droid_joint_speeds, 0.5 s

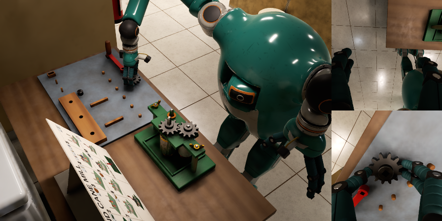R joints 74 113 -77 130 92 -61 -5, 325 -413 42, 0 0 -100, 75 67 0, 55, tips 0 -36 145, 12 36 146, -12 36 146. L joints -2 114 55 118 -55 104 -42, 324 332 306, 0 0 -100, 0 -100 0, 126, tips 0 75 145, 12 -74 147, -12 -74 147. Torso joints 426. Base. Camera 803 507 928, -40 -56 -73, -83 56 2

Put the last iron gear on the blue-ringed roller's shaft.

[0.37, -0.24, 0.48, 0.19, 0.34, -0.63, -0.42, 0.68, 0.000, 0.000, 0.000, 0.000, 0.000, 0.000, 0.000, 0.000, 0.000, 0.00, 0.00, 0.00, 0.00, 0.00, 0.00, 0.00, 0.00, 0.000, 0.000, 0.000, 0.000, 0.000, 0.000, 0.000, 0.000, 0.000, 0.000, 0.000, 0.000, 0.000]
